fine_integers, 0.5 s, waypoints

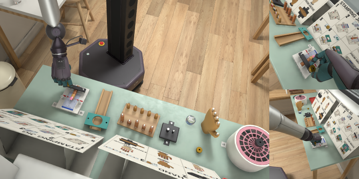R 551 262 54, 0 1 -100, 64 76 1, 6, tips 5 32 124, 25 60 125, 6 45 69, -10 42 62, -21 41 56. Base. Camera 848 812 942, -45 -30 -84, -64 76 7
55099,26162,5383,-10786,-29506,-87,552,498,3162,12442,2510,5956,12507,646,4472,6917,-960,4211,6175,-2144,4076,5564,0,0,0

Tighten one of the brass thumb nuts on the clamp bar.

55088,26181,5373,-10796,-29503,-82,0,1919,3964,12143,1676,5297,12290,644,4467,6922,-966,4206,6100,-2118,4078,5566,1,1,1
